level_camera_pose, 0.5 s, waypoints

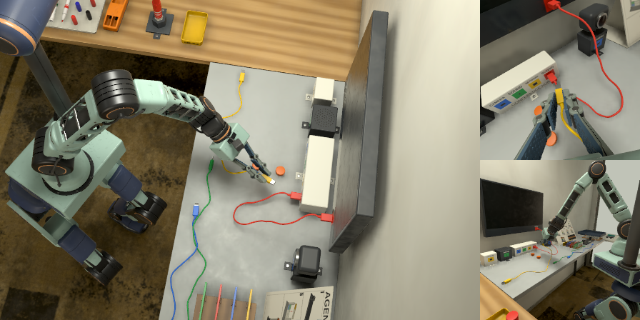R 109 1609 599, 64 66 -40, -53 0 -85, 14. Base. Camera 1721, 3 93 37, 100 -3 0
R527902400564566460447500415014 B500500500

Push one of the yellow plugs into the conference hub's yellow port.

R540911404574565484479501402000
